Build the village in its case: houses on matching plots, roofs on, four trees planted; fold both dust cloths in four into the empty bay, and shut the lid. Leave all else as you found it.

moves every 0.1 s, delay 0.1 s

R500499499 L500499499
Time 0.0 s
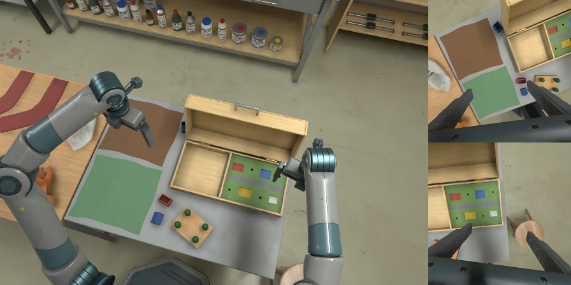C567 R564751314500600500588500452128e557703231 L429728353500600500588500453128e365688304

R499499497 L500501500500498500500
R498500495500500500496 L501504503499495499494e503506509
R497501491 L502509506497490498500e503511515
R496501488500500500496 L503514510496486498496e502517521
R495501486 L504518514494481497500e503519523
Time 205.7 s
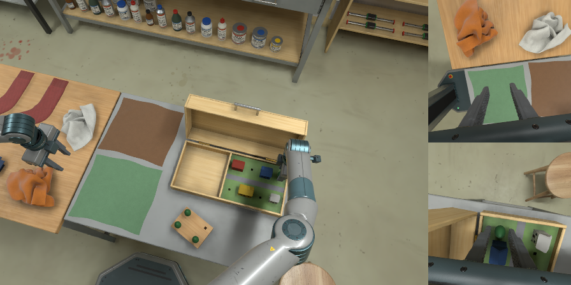C567 R566799343500600500476500403041e545700266 L361755338500600500523500597049e279677319

R471458487
R456471481
R446483476
R439493473
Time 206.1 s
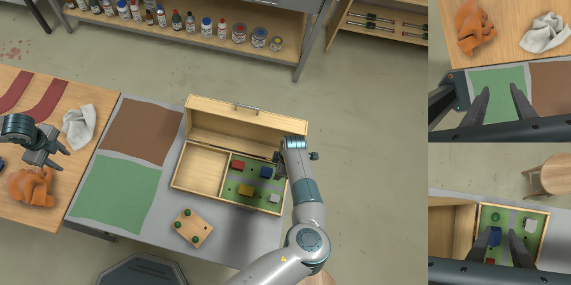C567 R555787338500600500476500403041e553690257 L361755338500600500523500597049e279677319

R436498473
R435499473
R435500473e503496495
R435500472
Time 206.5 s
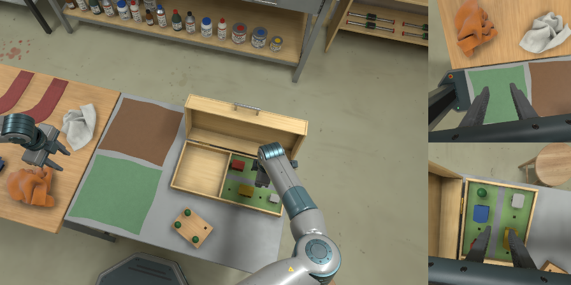C567 R536786330501600500476500403041e556689252 L361755338500600500523500597049e279677319

R435499472
R435499472
R435499473
R436500473
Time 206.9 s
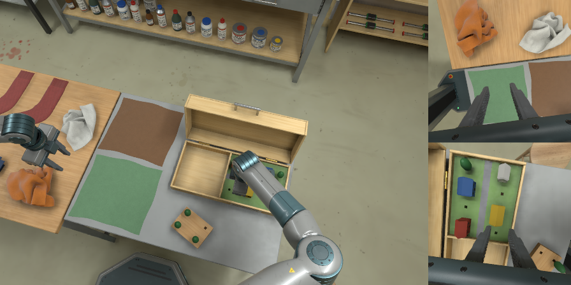C567 R516786322500600500476500403041e556688252 L361755338500600500523500597049e279677319

R436500473
R436499473500500500500e490505518
R435499473e487506522
R436499473e485506525
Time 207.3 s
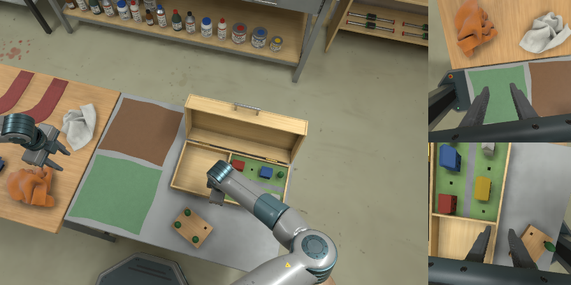C567 R497786314501600500475500403041e553690257 L361755338500600500523500597049e279677319

R436500473
R438504473
R441510475
R454523480
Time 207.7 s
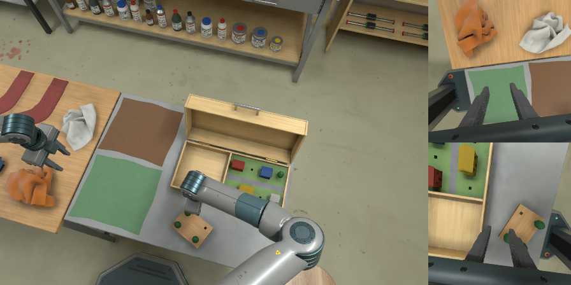C567 R478787306501600500475500403041e547693265 L361755338500600500523500597049e279677319

R470536487
R485544492e486528509
R494544496
R498536498
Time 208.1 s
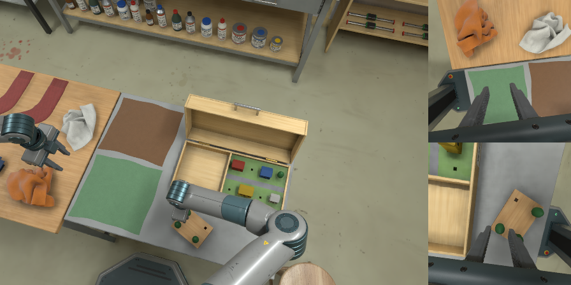C567 R470797303501600499475500403041e543700269 L361755338500600500523500597049e279677319

R499528498
R500517499
hold
hold
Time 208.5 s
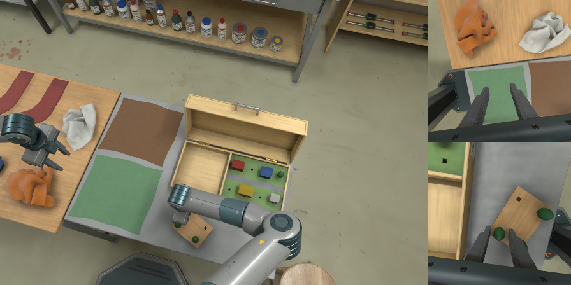C567 R470806303501600499475500403041e541706269 L361755338500600500523500597049e279677319

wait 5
R501500499
hold
hold
R501499499500500500496
hold
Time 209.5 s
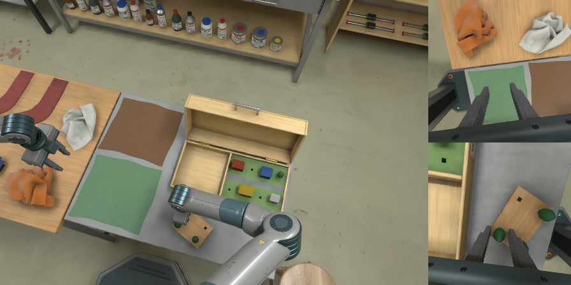C567 R470807303500600500476500403041e541706269 L361755338500600500523500597049e279677319

R500499499500500500496
R500499499
R500499499500500500496
hold
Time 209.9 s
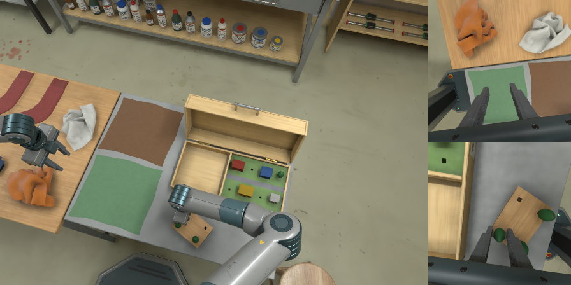C567 R470807303500600500476500403033e541706269 L361755338500600500523500597049e279677319

R500499499500500500496
hold
R500499499501500500496
hold
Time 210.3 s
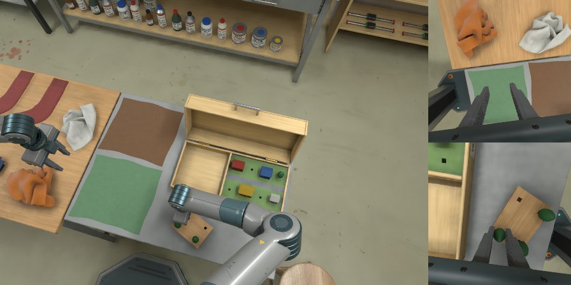C567 R470807303500600500476500403025e541706269 L361755338500600500523500597049e279677319

hold
hold
hold
R500491499
R500481499
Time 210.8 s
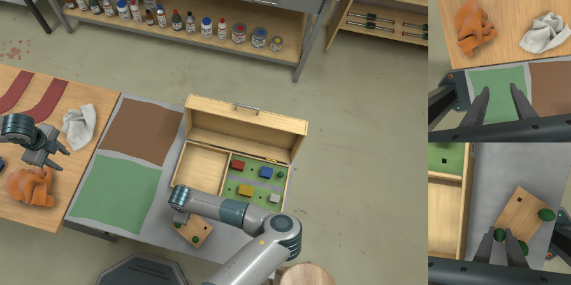C567 R470807303500600500476500403025e541706269 L361755338500600500523500597049e279677319

R500468499
R501458499
R502448500e508468501
R506444503499500500500
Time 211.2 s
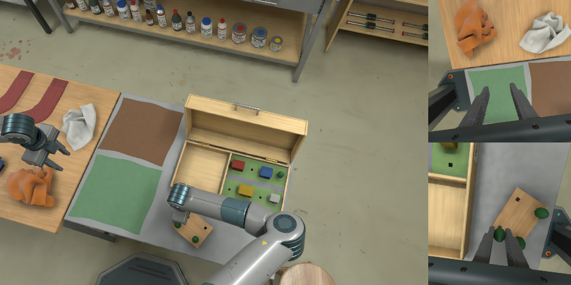C567 R470799303500600501476501403025e543702268 L361755338500600500523500597049e279677319

R516449511
R529460519
R541475526
R549486531
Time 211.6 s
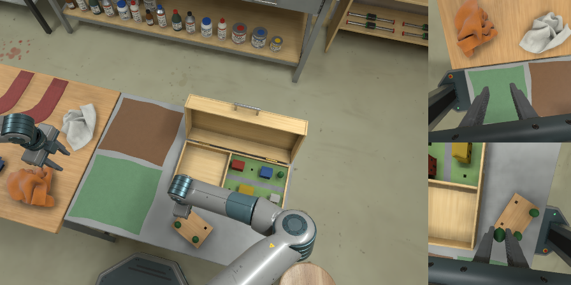C567 R476783307500600500476500403025e547690266 L361755338500600500523500597049e279677319

R553494534
R554497535
R554499535
R553499535e504494495
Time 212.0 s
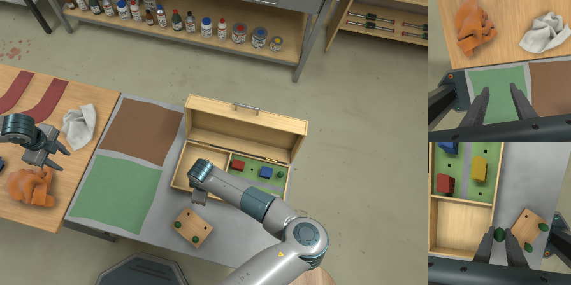C567 R489781316500600499476499403025e550688262 L361755338500600500523500597049e279677319

R553499535e502494498
R554499535
R554499535
R554499535
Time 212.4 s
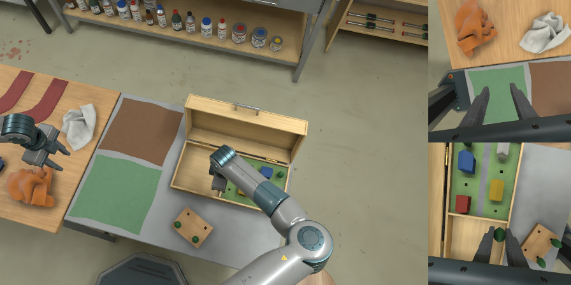C567 R508781328500600499476499403025e551686260 L361755338500600500523500597049e279677319

R553499535
R553499535
R553500535
R551504534
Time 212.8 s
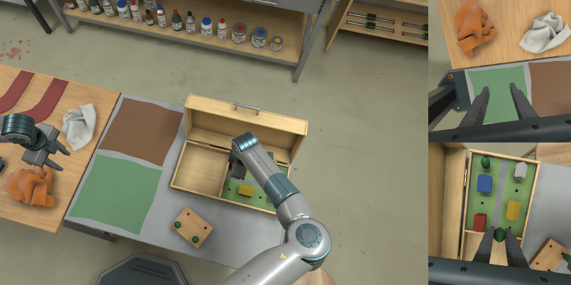C567 R524781340500600499476499403025e549687263 L361755338500600500523500597049e279677319

R543516528
R533528521
R519537512
R510538505
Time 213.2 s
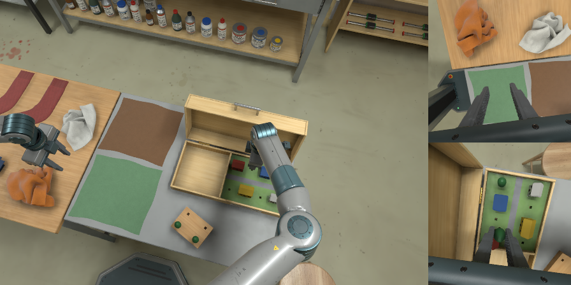C567 R537786349499600499476499403025e545692269 L361755338500600500523500597049e279677319

R503533501
R501526499
hold
R499508499
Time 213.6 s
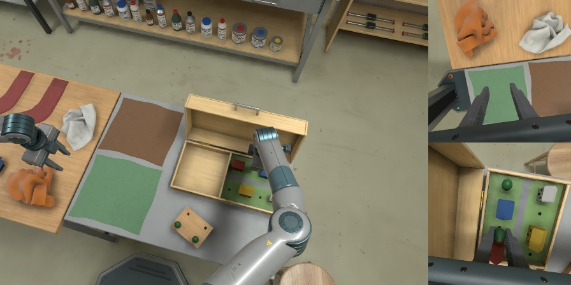C567 R539796350500600499476500403025e542697270 L361755338500600500523500597049e279677319

hold
hold
hold
hold
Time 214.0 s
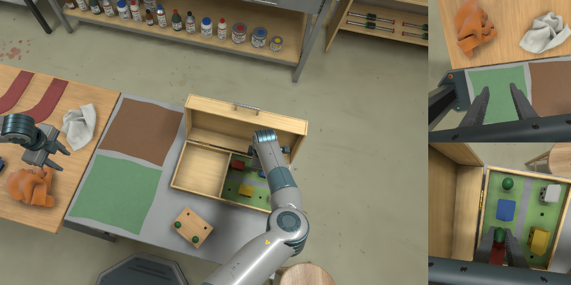C567 R539798350500600500476500403025e542698270 L361755338500600500523500597049e279677319

R499499498
R498500499
R496501499
R495502499
hold
R497501499
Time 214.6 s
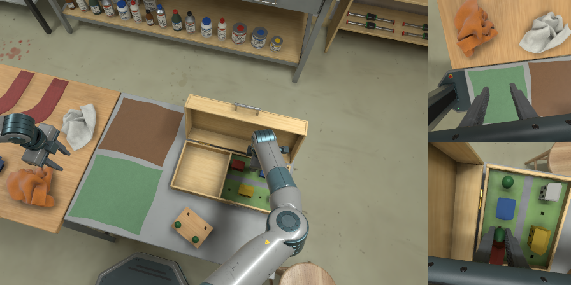C567 R538798350500600500476500403025e542698271 L361755338500600500523500597049e279677319

R498500499
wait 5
R499499498
hold
hold
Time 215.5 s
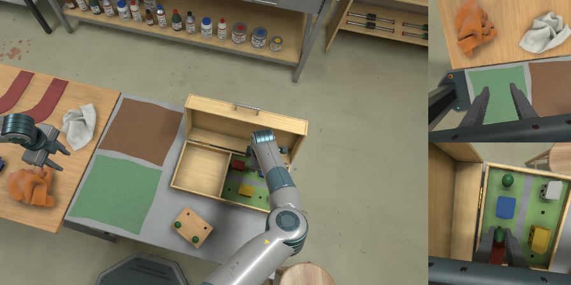C567 R537799350500600500476500403025e542698271 L361755338500600500523500597049e279677319

R499498499
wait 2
R500499499
R500501500
R500503500
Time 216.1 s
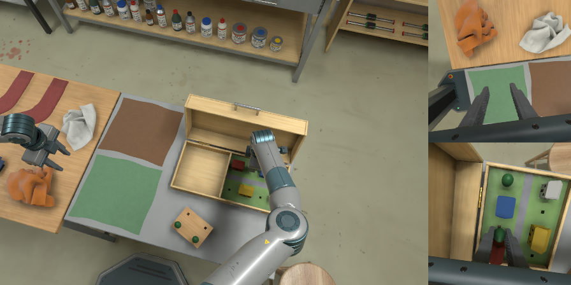C567 R537798350500600500476500403025e542698271 L361755338500600500523500597049e279677319

R500504500
R500505499
R500506499
R499506499
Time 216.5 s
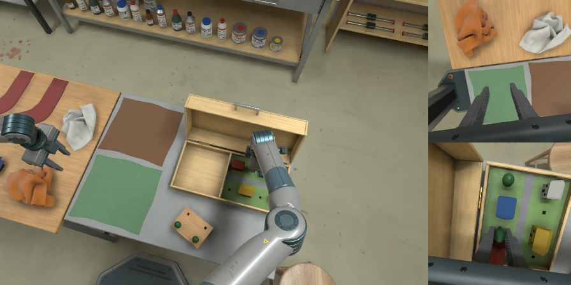C567 R537800350500600500476500403025e541699271 L361755338500600500523500597049e279677319

R499506499
R499506499
R499507499
R499506499
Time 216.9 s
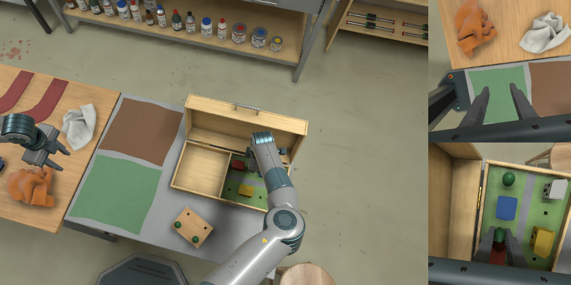C567 R537803350500600500476500403025e540701272 L361755338500600500523500597049e279677319

R499506499
R500506499
R500506499
R500505499
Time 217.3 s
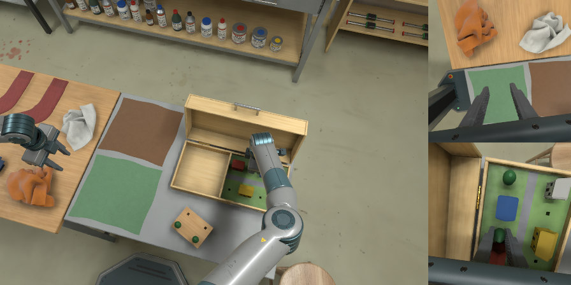C567 R537805350500600500476500403025e540702272 L361755338500600500523500597049e279677319

R499499499
hold
hold
hold
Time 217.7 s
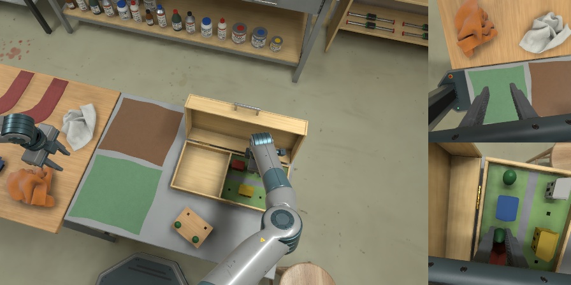C567 R537805350500600500476500403025e540702272 L361755338500600500523500597049e279677319

R500499498
hold
R500499498500500500516
hold
hold
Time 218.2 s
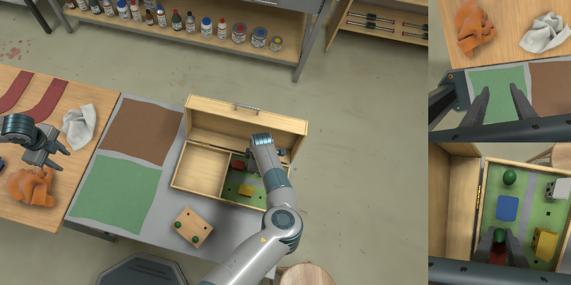C567 R537805350500600500476500403041e540702272 L361755338500600500523500597049e279677319

hold
hold
hold
R499489499
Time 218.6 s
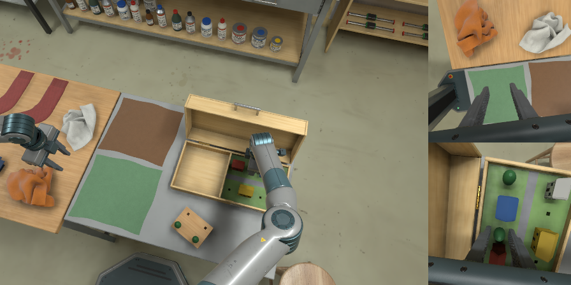C567 R537805350500600499476500403041e540702272 L361755338500600500523500597049e279677319

R499479499
R500465499
R498456497
R490454487
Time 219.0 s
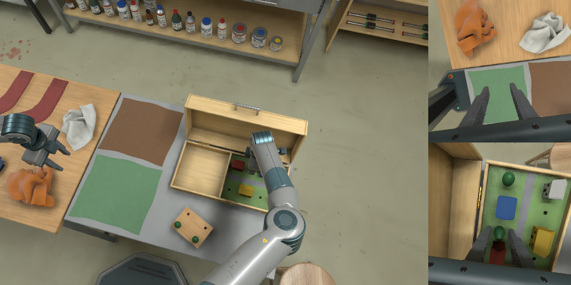C567 R537799350501600500476500403041e542698270 L361755338500600500523500597049e279677319

R480459475
R469472461
R462484453
R458494447500500501500
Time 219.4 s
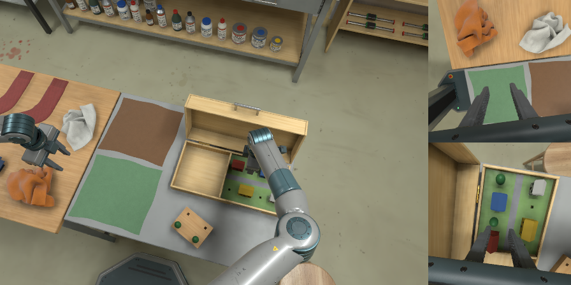C567 R532788345501600500476500403041e548692265 L361755338500600500523500597049e279677319

R457498446
R456500445e514498475
R456500445e512497478
R455500445
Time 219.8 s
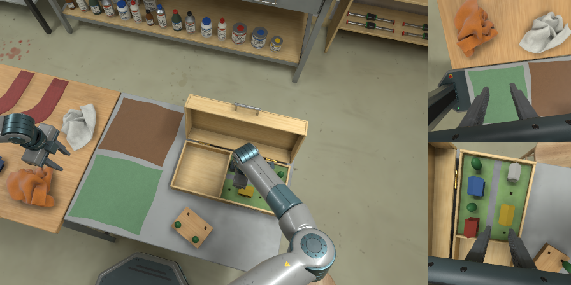C567 R518786327501600501476501403041e555690254 L361755338500600500523500597049e279677319

R455500444
R455500444
R456499445
R457499445
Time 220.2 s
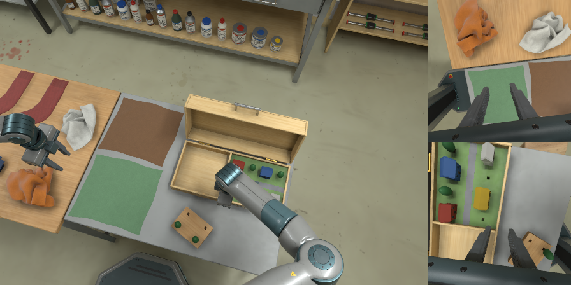C567 R507786312501600501476501403041e557690249 L361755338500600500523500597049e279677319

R457499445e501506495
R456500445e499508499
R456500446e498510502
R457504447e496514505
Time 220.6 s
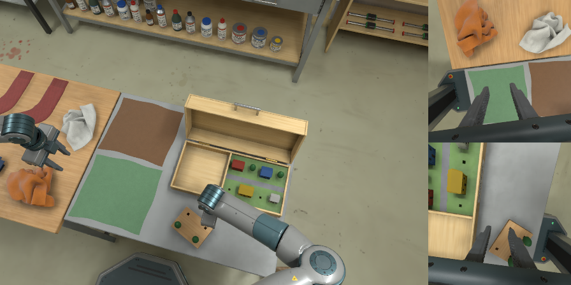C567 R492786294501600501476501403041e558693247 L361755338500600500523500597049e279677319

R459510450
R469524460
R479536473
R489543486
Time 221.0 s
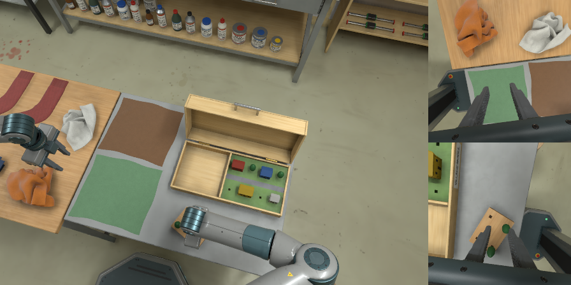C567 R482789280500600500476501403041e556697248 L361755338500600500523500597049e279677319

R495543493
R498536497
R499528499
R499517499e497507502
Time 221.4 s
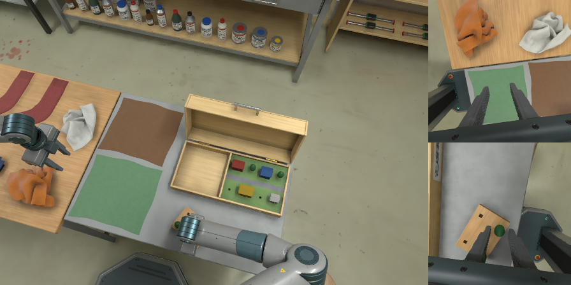C567 R479802277500600500475500403041e553706249 L361755338500600500523500597049e279677319

R500509499
hold
hold
hold
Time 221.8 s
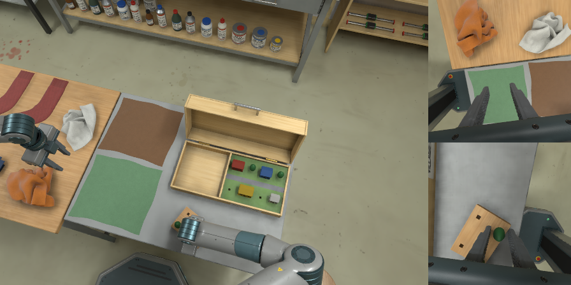C567 R479807277500600500476500403041e553708249 L361755338500600500523500597049e279677319

hold
hold
R500499499501500500496
hold
R500499499500500500496
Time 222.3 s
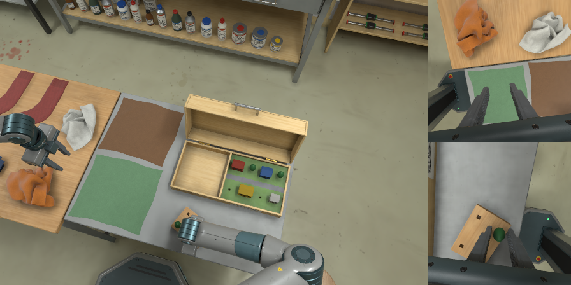C567 R479807277500600500476500403037e553708249 L361755338500600500523500597049e279677319

hold
R500499499500500500496
hold
R500499499500500500496
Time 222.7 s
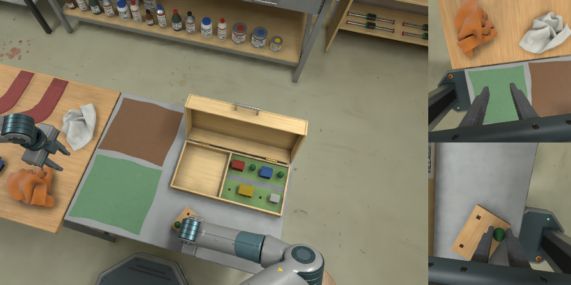C567 R479807277500600500476500403029e553708249 L361755338500600500523500597049e279677319

hold
R500500499500500500496
hold
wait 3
R500490499
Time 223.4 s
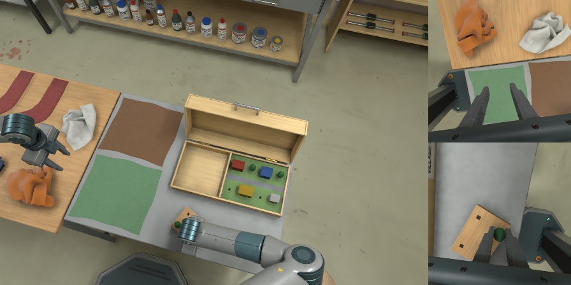C567 R479807277500600500476500403025e553708249 L361755338500600500523500597049e279677319

R500480499
R499466499
R500455499
R503446501e508468501
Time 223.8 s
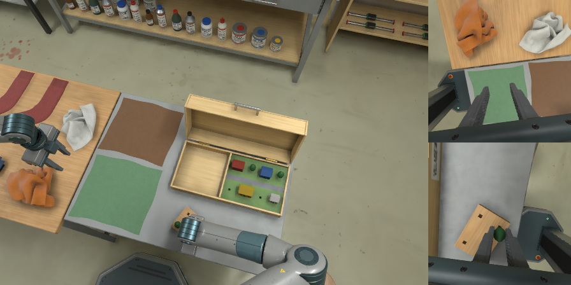C567 R479799277500600501476501403025e554704248 L361755338500600500523500597049e279677319

R508442504
R521450512
R534462520
R547478528
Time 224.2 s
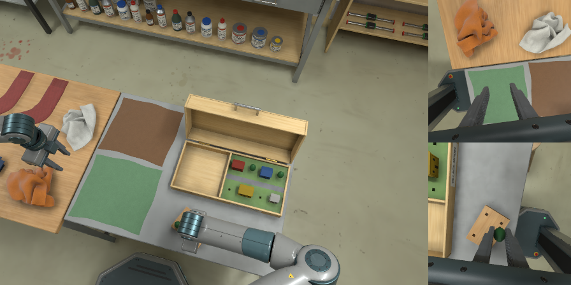C567 R484783280500600500476500403025e558694245 L361755338500600500523500597049e279677319

R554489532
R557495534
R558498535e507485483
R558498535e505489487
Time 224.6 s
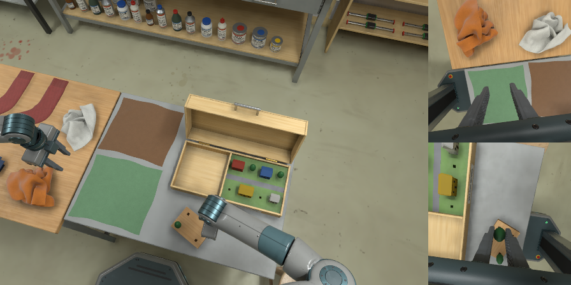C567 R498781289499600500476500403025e561689239 L361755338500600500523500597049e279677319

R558499535e503491492
R558499535e502494495
R558499535
R558499535
